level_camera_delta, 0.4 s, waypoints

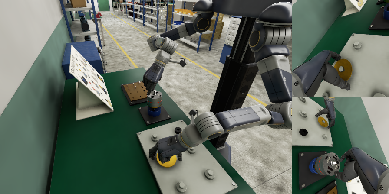R 23 421 656, -25 96 13, -42 1 -91, 21, tips 15 23 124, 15 73 126, 7 44 74, -10 39 64, -22 40 58. L 78 543 352, 1 100 0, 99 -1 -14, 92, tips 15 6 125, 24 -100 126, 6 -100 125, -10 -40 66, -21 -39 60. Base. Camera 564, -1 58 82, 100 1 0

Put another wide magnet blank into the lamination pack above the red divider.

R483494571500480499499t500500500i500498499m500500500r500501502l501499501 L500500500500500500500t500500500i500500500m500500500r500500500l499500500 B500500500
